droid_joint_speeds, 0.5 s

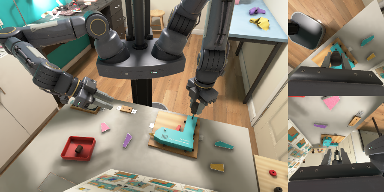R joints 68 72 79 111 -48 56 -63, 412 -134 163, 0 78 -62, -100 0 0, 30. L joints -12 36 -17 115 -18 30 -52, 417 208 108, 2 -2 -100, 91 42 1, 31. Torso joints 557. Base. Camera 850 -16 616, -72 2 -70, 6 100 -2

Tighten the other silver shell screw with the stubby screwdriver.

[0.00, 0.00, 0.00, 0.00, 0.00, 0.00, 0.00, 0.73, -0.05, -0.05, -0.03, 0.00, 0.04, 0.05, 0.11, 1.00, 0.000, 0.000, 0.000, 0.000]
